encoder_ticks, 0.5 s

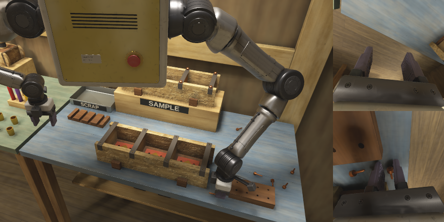R joints 8 60 -122 102 -28 -47 51, -87 -374 26, 0 0 -100, -97 26 0, 21. L joints -3 80 -68 137 22 -60 75, 130 345 190, 0 0 -100, 0 -100 0, 61. Torso joints 632. Base. Camera -714 -141 888, 80 -2 -60, 0 -100 2
2138,2732,659,3214,1734,1509,2628,21,2015,2953,1275,3603,2296,1369,2897,61,632,0,0,2048

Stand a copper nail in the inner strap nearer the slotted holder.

2134,2712,666,3181,1745,1520,2628,0,2014,2952,1275,3603,2296,1369,2897,61,632,0,0,2048
